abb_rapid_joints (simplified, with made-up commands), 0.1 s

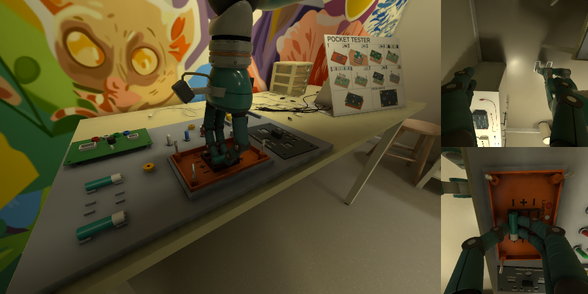R joints 96 73 -83 130 -99 72 -102, 383 -180 44, 0 5 -100, 100 3 0, 10, tips 0 -15 145, 12 12 146, -12 12 147. L joints 67 131 -28 95 -55 105 -85, 338 506 386, 0 0 -100, 0 -100 0, 126, tips 0 75 145, 12 -74 147, -12 -74 147. Torso joints 398. Base. Head -31 31. Camera 175 -47 207, 73 -44 -51, -52 -86 0
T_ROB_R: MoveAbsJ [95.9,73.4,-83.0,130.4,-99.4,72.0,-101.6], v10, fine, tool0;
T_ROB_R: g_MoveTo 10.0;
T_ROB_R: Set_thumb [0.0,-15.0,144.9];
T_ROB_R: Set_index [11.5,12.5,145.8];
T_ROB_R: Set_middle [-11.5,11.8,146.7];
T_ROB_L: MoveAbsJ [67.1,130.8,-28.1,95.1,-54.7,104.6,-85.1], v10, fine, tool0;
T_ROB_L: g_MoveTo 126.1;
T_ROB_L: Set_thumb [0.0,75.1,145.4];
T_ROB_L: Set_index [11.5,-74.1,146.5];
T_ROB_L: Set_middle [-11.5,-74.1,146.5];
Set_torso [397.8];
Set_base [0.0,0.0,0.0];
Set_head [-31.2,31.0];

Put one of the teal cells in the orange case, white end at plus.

T_ROB_R: MoveAbsJ [95.3,73.3,-83.3,130.3,-100.2,71.6,-101.5], v40, fine, tool0;
T_ROB_R: g_MoveTo 0.0;
T_ROB_R: Set_thumb [0.0,-9.4,142.9];
T_ROB_R: Set_index [11.5,8.7,144.4];
T_ROB_R: Set_middle [-11.5,5.8,144.7];
Set_base [0.0,-0.1,0.0];
Set_head [-31.0,30.9];
